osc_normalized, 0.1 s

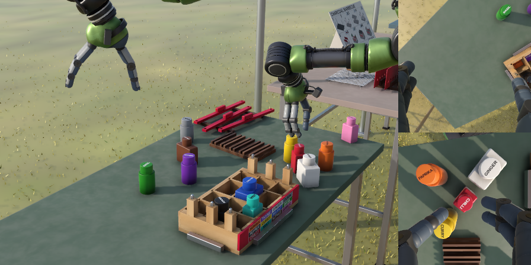R 284 -307 919, -17 9 -98, 47 88 0, 45, tips 0 -31 146, 12 30 147, -12 31 147. L 736 88 1164, 17 -2 -99, -92 -36 -15, 126, tips 0 75 145, 12 -74 147, -12 -74 147. Base. Camera 310 1200 1529, 17 -91 -39, -98 -18 -1

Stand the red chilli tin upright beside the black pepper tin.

[-0.001, 0.000, -0.032, 0.000, 0.000, 0.000, 0.30, 0.000, 0.006, 0.000, 0.000, -0.007, 0.000, 0.000, -0.007, 0.000, 0.000, 0.000, 0.000, 0.000, 0.000, 0.000, -1.00, 0.000, 0.000, 0.000, 0.000, 0.000, 0.000, 0.000, 0.000, 0.000, 0.000, 0.000, 0.000]
